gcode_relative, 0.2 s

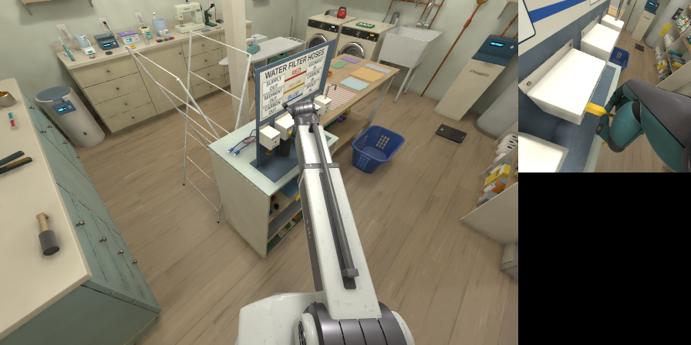R 758 7 1091, 12 34 -93, 61 -76 -20, 0, tips 17 39 104, 19 55 103, 7 32 76, -8 29 68, -17 30 59. Base. Head 0 49. Camera 31 169 1682, 66 0 -75, 0 -100 0

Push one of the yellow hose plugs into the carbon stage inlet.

G91 G1 X1.4 Y1.2 Z-1.5 A-0.7 B0.9 C-0.5 S0.0
M100 (middle) 0.1 -0.7 -2.5
M100 (ring) 0.1 0.3 -2.3
M100 (little) 0.0 1.1 -0.6
M100 (base) -0.1 -0.2 0.0
